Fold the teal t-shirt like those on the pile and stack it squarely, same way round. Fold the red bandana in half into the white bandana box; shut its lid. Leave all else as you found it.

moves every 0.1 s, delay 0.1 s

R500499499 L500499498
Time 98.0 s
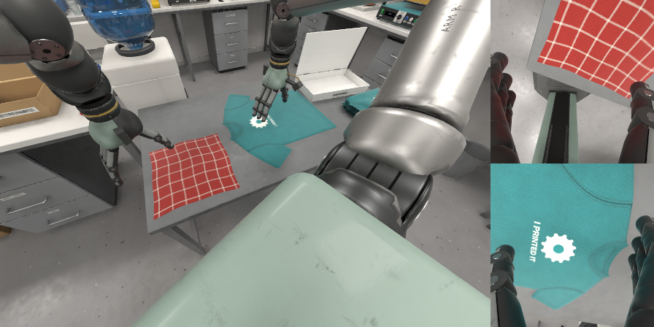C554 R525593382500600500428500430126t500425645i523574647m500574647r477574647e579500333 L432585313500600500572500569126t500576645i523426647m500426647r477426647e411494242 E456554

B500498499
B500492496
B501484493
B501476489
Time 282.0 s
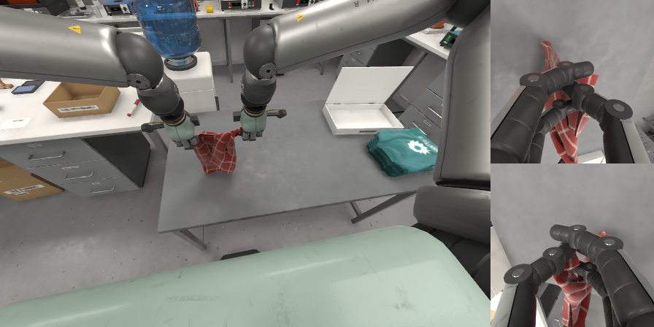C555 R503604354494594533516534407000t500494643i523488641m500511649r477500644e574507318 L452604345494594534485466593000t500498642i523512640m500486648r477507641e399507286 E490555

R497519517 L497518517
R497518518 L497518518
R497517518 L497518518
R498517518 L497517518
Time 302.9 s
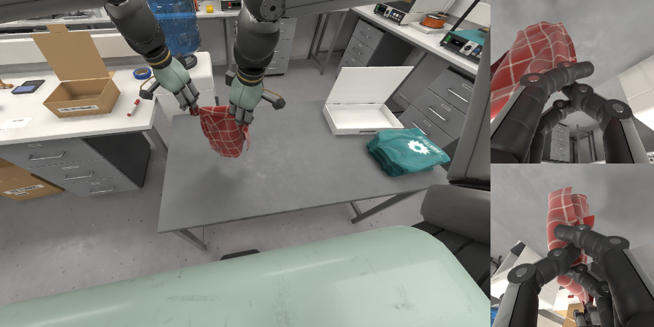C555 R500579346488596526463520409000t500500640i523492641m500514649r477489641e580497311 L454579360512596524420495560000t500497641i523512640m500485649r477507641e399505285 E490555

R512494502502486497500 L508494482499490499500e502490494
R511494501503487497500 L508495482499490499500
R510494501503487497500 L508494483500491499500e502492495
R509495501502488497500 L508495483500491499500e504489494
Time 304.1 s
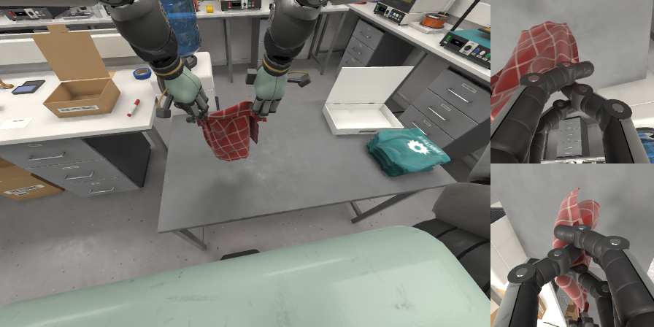C555 R511575350485595529514531406000t500500640i523492641m500514649r477489641e591497305 L464575343506596527404498527000t500496641i523512640m500485649r477507641e400498280 E490555

Ri500499500
hold
hold
hold
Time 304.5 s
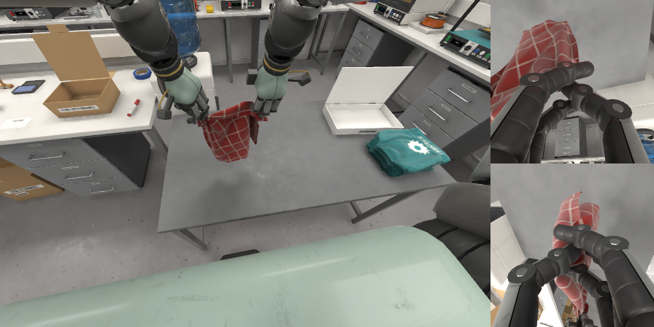C555 R511575350485595529515531406000t500500640i523491641m500514649r477489641e591496305 L464575343506596527404499526000t500496641i523512640m500485649r477507641e401498280 E490555

hold
hold
hold
hold
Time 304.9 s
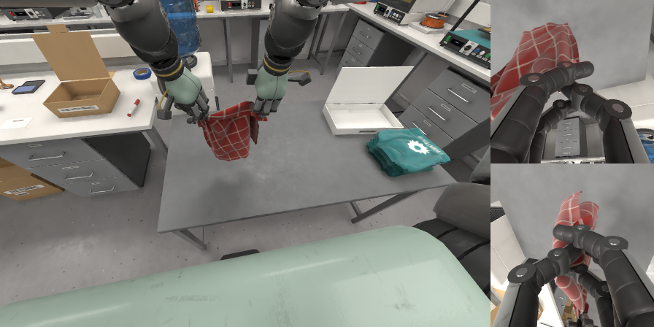C555 R511575350485595529515531406000t500500640i523491641m500514649r477489641e591496305 L464575343506596527404499526000t500496641i523512640m500485649r477507641e401498280 E490555

hold
hold
hold
hold
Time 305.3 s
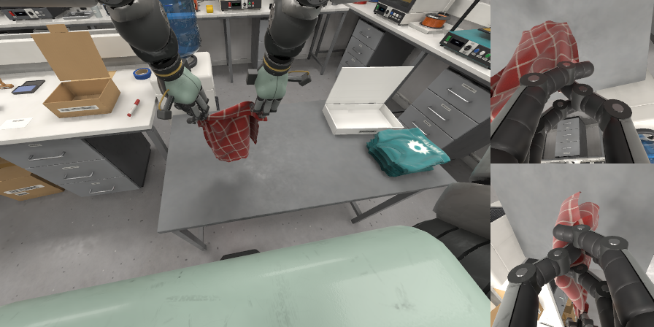C555 R511575350485595529514531406000t500500640i523491640m500514649r477489641e591496305 L464575343506596527404499526000t500496641i523512640m500485649r477507641e401498280 E490555

hold
hold
hold
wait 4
R501504496 L501504496
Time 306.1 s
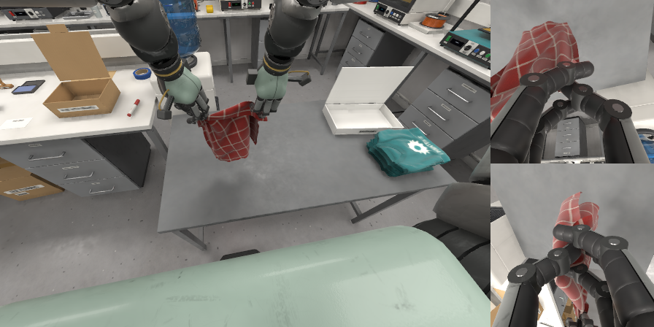C555 R511575350485595529514531406000t500500640i523491640m500514649r477489641e591496305 L464575343506596527404499526000t500496641i523512640m500485649r477507641e401498280 E490555

R501509493 L501509493
R501512492 L501512492
R501512493 L501513492
R501513494 L500513494
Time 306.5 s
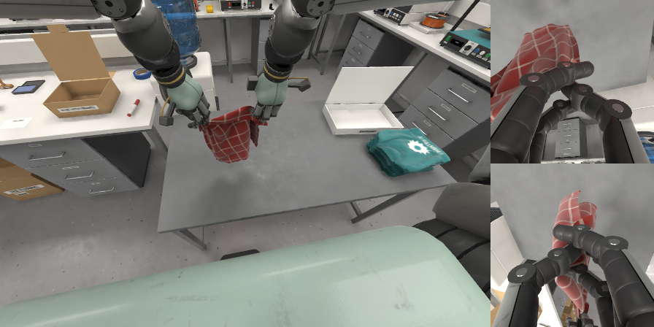C555 R511579348485595529515531406000t500501640i523491640m500514649r477489641e592498306 L465579340506596527404498526000t500496641i523512640m500485649r477507641e399500281 E490555

R501514495 L500514495
R500515496 L500515497
R500516498 L500516498
R500517502 L500516502e502506506
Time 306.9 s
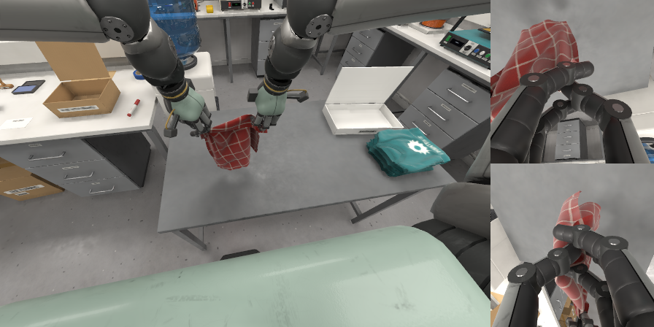C555 R511586347485595529514531406000t500501640i523491640m500514649r477489641e592501309 L465586339506596527404498526000t500496641i523512640m500485649r477507641e399503283 E490555

R499518506 L499517505
R498518509 L498517509
R498518511 L497518511
R498518512e494509508 L498518513
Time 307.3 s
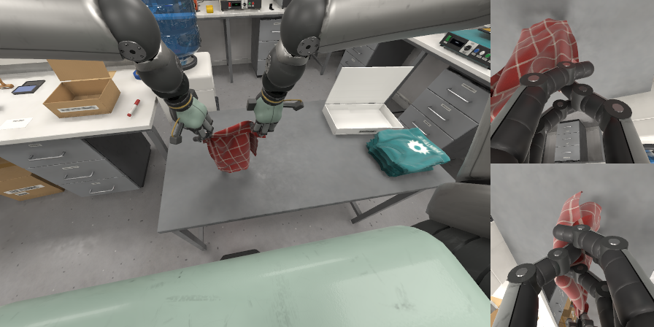C555 R511594350485595528514531406000t500501640i523491640m500514649r477489641e590506313 L464594342506596527404498526000t500496641i523512640m500485649r477507641e399507286 E490555

R498518512e494509508 L498519513
R498518513e493510509 L498519513
R498518513 L498517513
R498518514 L497518514
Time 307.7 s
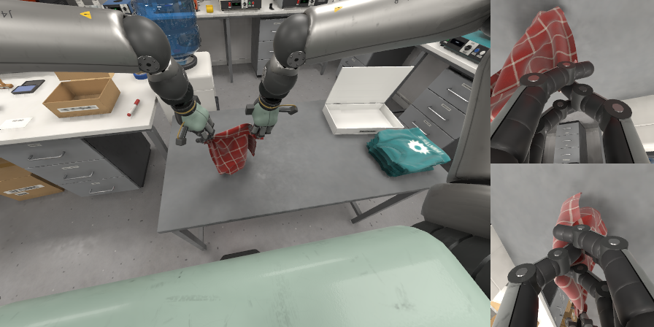C555 R510602356485595528514530406000t500501640i523491640m500514649r477489641e587510316 L463602348506596527404498526000t500496641i523512640m500485649r477507641e401512290 E490555

R497518516 L497519515
R497518517 L497518516
R497518517 L497518517
R498518516 L497518517
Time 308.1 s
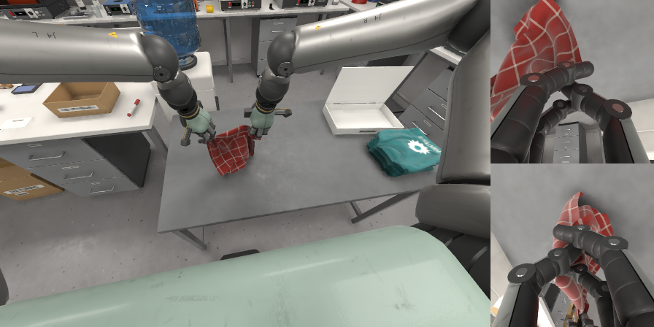C555 R508611363485595528514530406000t500501640i523491640m500514649r477489641e583515320 L462611356506596527404498526000t500496641i523512640m500485649r477507641e403517294 E490555

R497518517 L497518517e510512510
R497518517 L497518517e510511509
R497518517 L497518517
R497518516 L497519516
